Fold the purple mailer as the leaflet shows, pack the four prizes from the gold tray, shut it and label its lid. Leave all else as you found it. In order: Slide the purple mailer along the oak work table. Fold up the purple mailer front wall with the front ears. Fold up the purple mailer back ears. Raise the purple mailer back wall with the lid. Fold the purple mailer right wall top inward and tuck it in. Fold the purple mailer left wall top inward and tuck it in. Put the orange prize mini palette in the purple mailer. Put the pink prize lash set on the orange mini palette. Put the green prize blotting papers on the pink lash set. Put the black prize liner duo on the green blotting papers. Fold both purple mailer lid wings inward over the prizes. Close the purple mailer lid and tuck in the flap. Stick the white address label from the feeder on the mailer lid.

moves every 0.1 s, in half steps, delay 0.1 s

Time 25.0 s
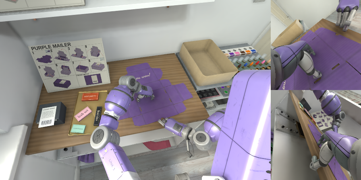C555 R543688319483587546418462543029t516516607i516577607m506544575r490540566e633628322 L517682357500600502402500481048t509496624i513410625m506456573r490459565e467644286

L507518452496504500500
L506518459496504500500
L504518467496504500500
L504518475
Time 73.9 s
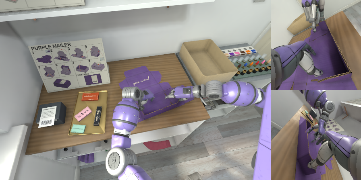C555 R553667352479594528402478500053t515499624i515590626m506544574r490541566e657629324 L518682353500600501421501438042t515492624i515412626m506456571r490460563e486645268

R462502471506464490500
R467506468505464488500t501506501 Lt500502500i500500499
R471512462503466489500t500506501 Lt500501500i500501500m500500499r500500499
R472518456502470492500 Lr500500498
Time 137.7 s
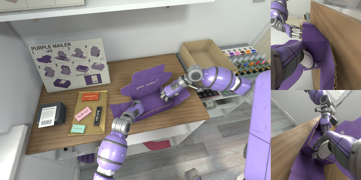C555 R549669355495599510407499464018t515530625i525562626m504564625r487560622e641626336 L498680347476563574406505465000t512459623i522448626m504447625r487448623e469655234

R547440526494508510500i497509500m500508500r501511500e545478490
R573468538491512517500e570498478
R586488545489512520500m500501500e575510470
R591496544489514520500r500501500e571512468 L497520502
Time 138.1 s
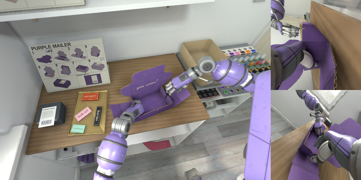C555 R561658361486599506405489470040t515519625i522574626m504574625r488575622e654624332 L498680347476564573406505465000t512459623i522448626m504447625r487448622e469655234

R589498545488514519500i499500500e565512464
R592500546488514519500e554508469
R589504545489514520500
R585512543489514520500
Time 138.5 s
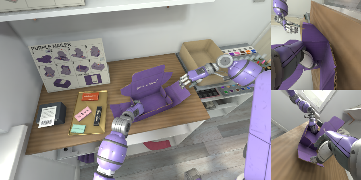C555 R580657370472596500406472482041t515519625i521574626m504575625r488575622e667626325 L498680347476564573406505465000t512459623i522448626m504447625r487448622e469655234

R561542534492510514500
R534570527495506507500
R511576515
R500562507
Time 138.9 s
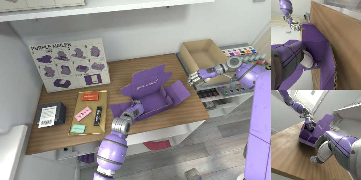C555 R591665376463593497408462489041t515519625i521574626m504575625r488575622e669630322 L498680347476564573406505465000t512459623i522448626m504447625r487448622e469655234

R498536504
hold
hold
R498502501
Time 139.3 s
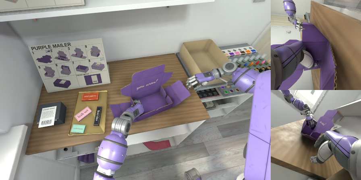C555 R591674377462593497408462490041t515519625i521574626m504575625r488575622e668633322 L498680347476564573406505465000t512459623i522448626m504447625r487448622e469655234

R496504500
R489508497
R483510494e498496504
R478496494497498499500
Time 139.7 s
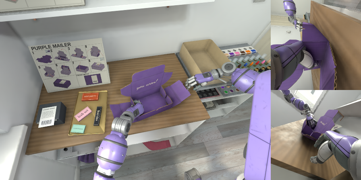C555 R590675376463593497408463490041t515519625i521574626m504575625r488575622e668633322 L498680347476564573406505465000t512459623i522448626m504447625r487448622e469655234

R475478494496496498500
R472466491496494498500
R467460491496494498500
R459458489495492496500
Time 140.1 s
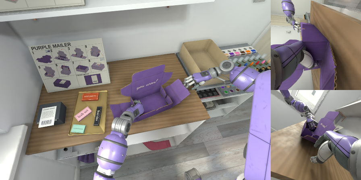C555 R584668374464593493408464487041t515519625i521574626m504575625r488575622e665631325 L498680347476564573406505465000t512459623i522448626m504447625r487448622e469655234

R453464486495492496500
R446470483495492496500
R446476483495492496500
R464486491496494498500
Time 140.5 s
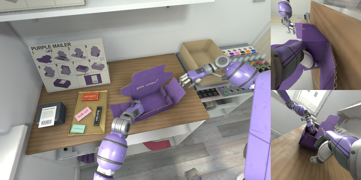C555 R575661370467594488408466483041t515519625i521574626m504574625r488575622e660630328 L498680347476564573406505465000t512459623i522448626m504447625r487448622e469655234

hold
hold
R474496492502496496500e488490507
R449490484506492494500e474484515
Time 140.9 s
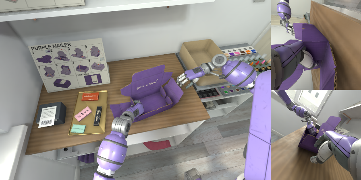C555 R570660369469594487407467481041t515519625i521574626m504574625r488575622e656629330 L498680347476564573406505465000t512459623i522448626m504447625r487448622e469655234

R440486480507490492500m501501500
R441490481507492492500
R438494481509490488500
R437500479511488482500m500501500
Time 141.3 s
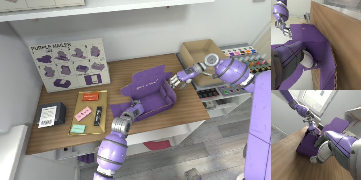C555 R558657364477597491407475472041t515519625i521574626m504574625r488575622e647626334 L498680347476564573406505465000t512459623i522448626m504447625r487448622e469655234

R442508480510488478500
R446514483511490475500m500502500
R455518487513490474500
R467524491511492475500i500503500
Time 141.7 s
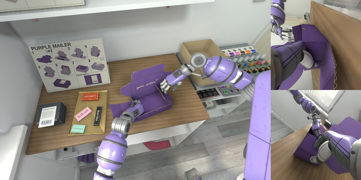C555 R547659360495600498407495463038t515519625i521571625m504573625r488575622e634622338 L498680347476564574406505465000t512459623i522448626m504447625r487448623e469655234

R478526494510494481500i500505501
R486526496505498485500i501507501m500503501e476490502
R495520499502500492500
Ri501506501m500500501
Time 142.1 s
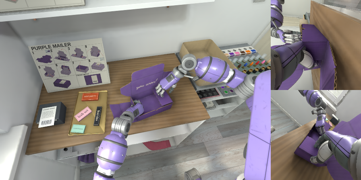C555 R545663359506600503408506461041t515519625i521574625m504575625r488575622e628620339 L498680347476563574406505465000t512459623i522448626m504447625r487448623e469655234

Ri500505500m499500500
hold
R500508504i500502500
R501516509
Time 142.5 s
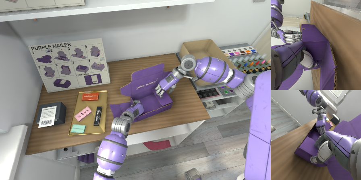C555 R545664359506600503408507461043t515519625i521578625m504575625r488575622e628620339 L498680347476563574406505465000t512459623i522448626m504447625r487448623e469655234

R500526512i500499500
R499532510i500498500
R497536506i500497500m500500501
R497538502
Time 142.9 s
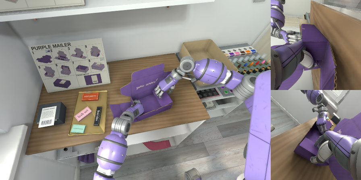C555 R544669360506600503408506461042t515519625i521576626m504575625r488575622e627623338 L498680347476563574406505465000t512459623i522448626m504447625r487448623e469655234

R498536501i500498500
R499532503
R501530502
R501518502
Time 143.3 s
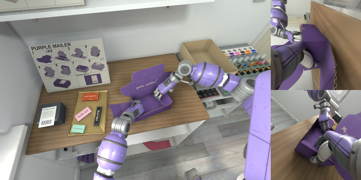C555 R544675360506600503408506461041t515519625i521575626m504575626r488575622e627626338 L498680347476563574406505466000t512459623i522448626m504447625r487448623e469655234

hold
hold
R500506504t500503500r500497500
R503510505t500505500r500495500
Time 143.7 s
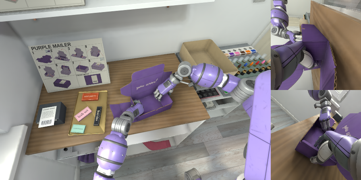C555 R544676360506600503408506461041t515519625i521575626m504575626r488575622e627626338 L498680347476563574406505466000t512459623i522448626m504447625r487448623e469655234

R505512504t500505500r500495500
R505510504t500505500r500495500
R506508506t500505500r499500500
R506508506t500505500r500501500
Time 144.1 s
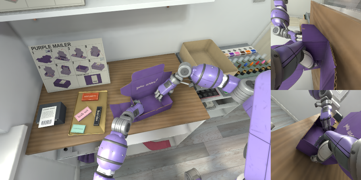C555 R545678361506600503408506461035t515525625i521575626m504575626r487570622e628627338 L498680347476563574406505466000t512459623i522448626m504447625r487448623e469655234

R506506506t500505500
R506506506t500505500
R507504505t500504500
R505504504t500504500
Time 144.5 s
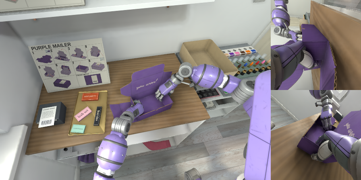C555 R547678361506600503408506461029t515531625i521575626m504575626r488572622e629628338 L498680347476563574406505465000t512459623i522448626m504447625r487448623e469655234

Rt500504500
R502504503t499504500
R505504504497500506500t500500499r500499500
R505504504494500513500t501513495i499490498m500494498r500497499e520504498
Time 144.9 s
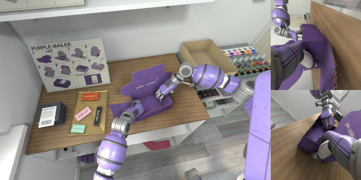C555 R547678361504600502408504461027t515534625i521576626m504576626r487573622e630628337 L498680347476563574406505465000t512459623i522448626m504447625r487448623e469655234

R505504504493500516500t503526488i499482496m501489497r500495499
R505504504493502516500t504535482i499477494m501487496r500493498
R503502505492502518500t504532483
R501500502492500518500t504529485i499480494m500489497r501493498
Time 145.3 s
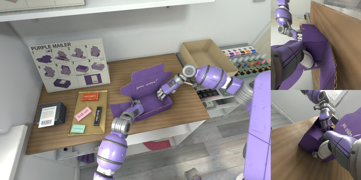C555 R548679362492600497408491462016t515541622i521571625m504572625r487571621e634631337 L498680347476563574406505466000t512459623i522448626m504447625r487448622e469655234

hold
Rt504526487i499480494
R494498501m500490496
hold
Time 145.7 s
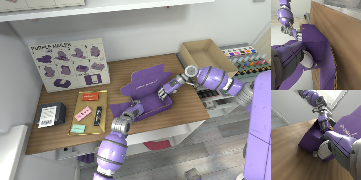C555 R548679362488599495409487461014t515542622i520570625m504571625r488570621e635632336 L498680347476563574406505466000t512459623i522448626m504447625r487448622e469655234

hold
R497500502500500500500 Lt503485494i498511496m500504498r500503499
R497502502501500497500 Lt500501500i500501500m500501500r500501500
R496502500504500491500 L498518501i500499500m500499500r500499500
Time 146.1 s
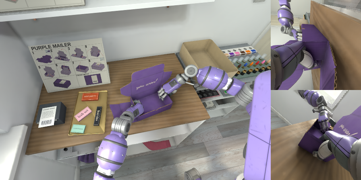C555 R548680362489599495409488461013t515542621i520570625m504570625r488570621e635632336 L498680347476564573406505466000t512461624i521448626m503447625r487447623e469655234

R495502499506502487500 L497512502t501501500i501498500m500498500r500498500
R493502500507502484500 L497508502501500502500t501500500i500497500m500497500r500497500
R493502500507500484500 L499504503t501501499i501493501m500496500r500496500
L499498503t502507500i501484500m500491500r501492499
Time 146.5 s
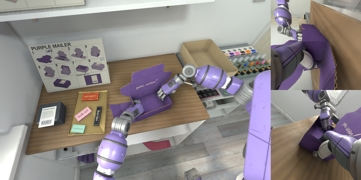C555 R548680362500600500408500461010t515543621i520568625m504569624r488568620e632629337 L498680347476565573406504465003t512464624i521448626m503444625r487445623e469655234

R497502499502500496500 L499488503t503515500i501479498m500487500r501487500
Rt504525487i500482494m500491498r500495499 L499462503t503518500i499481498m500485500r500484499
L500434500t502512501m500488501r500490499
L504414500501498497500t501505500i499496500r500492499
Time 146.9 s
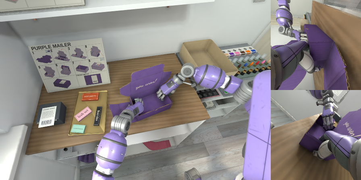C555 R548680362501600501408502461009t515544621i520568625m504568625r488568621e632629337 L497672347476564573406504465038t515480624i521426625m503428625r488429622e468652235

Ri500481494m501491497 L511408498499494494500r500496500
L528432496496486486500
L544464493494480478500
L552484493494476474500
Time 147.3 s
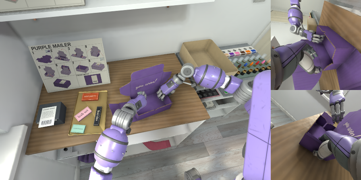C555 R548680362501600501408502461008t516544621i521567625m504568625r488567621e632629337 L503658346476568569411512457040t515481624i521425625m503426626r488425622e467650239

L552496493493474472500
L552500493493476472500
L552500493493476472500
L551500491493474472500
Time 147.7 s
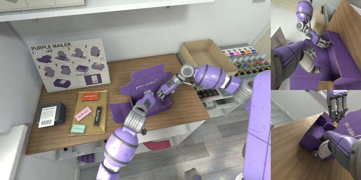C555 R548680362501600501408502461008t516544621i521567625m504568625r488567621e632629337 L514657344478576561424527440040t515481624i521425625m503425626r488425622e472656243

L551500491493474472500
L551500491494476474500
L552500490494476474500
Rt503524488i499481493m500491496r500495499 L551500491494476474500
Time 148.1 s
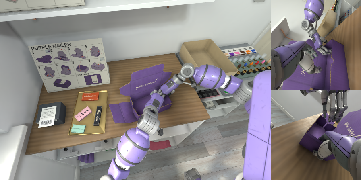C555 R548680362501600501408502461008t516545621i521567625m504568625r488567620e632629337 L525657342484583554444537426040t515481624i521425625m503425626r488425622e480664248

L552500493493476472500
L549500492493476472500
L551500491493476472500
R500502500 L551500491492476475500
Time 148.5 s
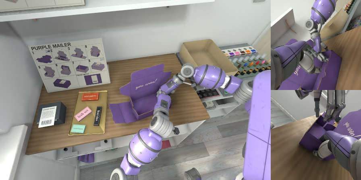C555 R548680362501600501408502461008t515545621i521567625m504567624r487567621e632629337 L537657340493588547467543416040t515481624i521425625m503425626r488425622e491671254

L552502493492476475500
L554508497494476474500
L555516503495476475500e552516518
L545532518495484484500e526504513
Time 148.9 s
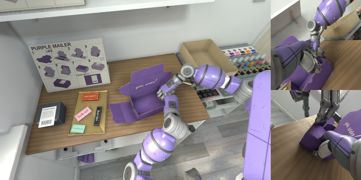C555 R548680362501600501408502461008t515545621i521567625m504567624r487567621e631629337 L549659339502591542492542410040t515481624i521425625m503425626r488425622e504676259

L532540528e514502504
L517530520499500498500e509504499
hold
Rt503523489r501494499 L500502500
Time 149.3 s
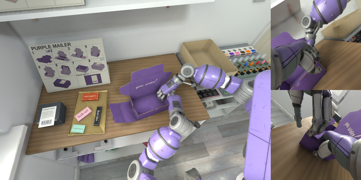C555 R548680362501600501408502461008t515545621i521567625m504567624r487567621e631628337 L553665343504591541495541409040t515481624i521425625m503425626r488425622e506676259

L500500500
hold
R500504500 L494504501500502500500
R500506500 L489508502
L491510501500502500500
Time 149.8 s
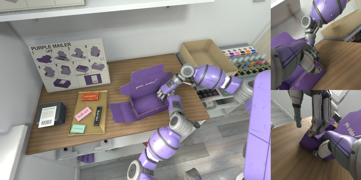C555 R548680362501600501408502461008t515545622i521567624m504567624r488566621e632628337 L552666343504591541494542409040t515481624i521425625m503425626r488425622e505676258

L497512499
L498514501
Ri500481493m500492497r500493498 L498516501m501500500
L498518501m501501500
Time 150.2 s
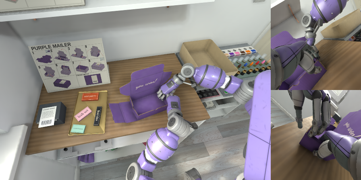C555 R548680362501600501408502461007t515545622i521567624m504567624r488566621e632629337 L552666343505590543494543410041t515481624i521425625m504425625r488425622e504677257

L500520500
Lm500502501
L501518502
Lm500504502
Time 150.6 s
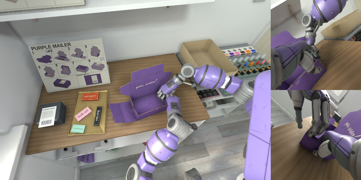C555 R548680362501600501408502461005t516545622i522566624m504566624r487565621e632629337 L552667343504590544494544410042t515481624i521425625m504423624r488425622e504678256

hold
hold
Rt502521490r500493498 Lm501504502
hold
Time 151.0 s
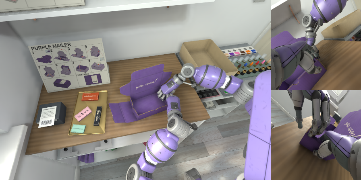C555 R548680362501600501408502461004t516546621i522565624m504565624r487564621e632629337 L552667343504590544494544410041t515481624i521425625m504424625r488425622e504678256

Lm501504502
R497506499t502515493i499487495m500496499r501495498 L501522502m500505502
R497508499t501510496i499490497m500498500r501496499 L502526503
Rt501508497i499492498m500499500 L502530503
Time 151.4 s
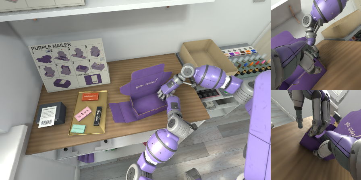C555 R548680362501600501408502461004t515545622i522564624m504565624r487564621e632629337 L552667343504589544494545411041t515481624i521425625m504424625r488425622e504678256

R497508499t501506498i499494498m500500499 L501534502
R497508499497500499500t501506498i500495499m500501500r500498499 L501536502
Rt501506498i500496499 L499538503
Rt501508498i500495499m500499501r500498499 L500536504m500506501
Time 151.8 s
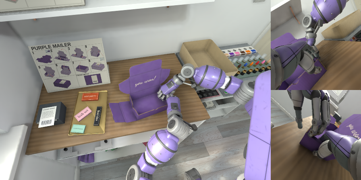C555 R548680362501600501408502461006t515543622i521564624m504565623r488563621e631629337 L552667343504589546494546411041t515481624i521425625m504424625r488425622e504678255

R498504501i500496499
hold
Ri500495499m500498500 Lm500507501
hold
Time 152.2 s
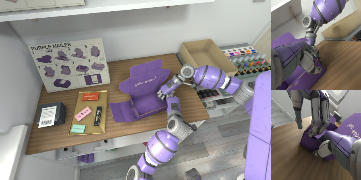C555 R548680362502600501408502461006t515543623i521564624m504564625r487563620e631629337 L552667343504589546494546412041t515481624i521425625m504424625r488425622e504678255

Lm501507502
Lm501507502
Rt501509497
Rr500499500
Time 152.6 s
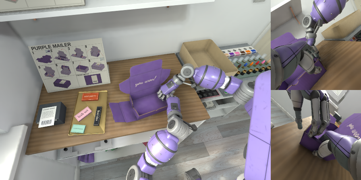C555 R548680362501600501408502461006t515543623i521563624m504564625r487563620e631629337 L552667343504589546494546412041t515481624i521425625m504424625r488425622e504678255

Rt501505498i500497499 L499536503m500508502
Rt500501500i500499500m500499500r500499500 L498538501
Rt500499500i500501500m500501500r500501500 L497540502
Rt500498500i500502500m500502500r500502500
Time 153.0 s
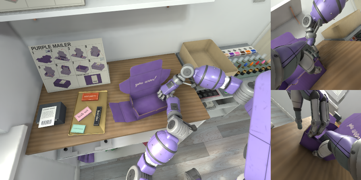C555 R548681362502600501408502461007t515542624i522564625m504564625r487563621e631629337 L551668343505589546494546412041t515481624i521425625m504424625r488425622e504679254

Rt500498500i500503500m500503500r500503500 Lm500508501
Rt500498500i500503500m500504500r500503500
Rt500498500i500501500m500501500r500501500 Lm501509501
Rt500492500m500499500
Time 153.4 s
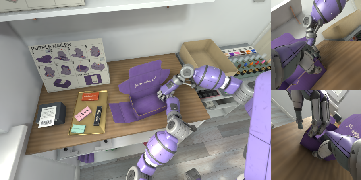C555 R548681362502600501408502461013t514539624i522567625m504568625r487567621e631629337 L551668343504588546494547412041t515481624i521425625m504424625r488425622e504679254

Rt500491500i500499500m500497500r500498500
Rt500492501i500498501r500499501
hold
Rt501497500 Lm500509501
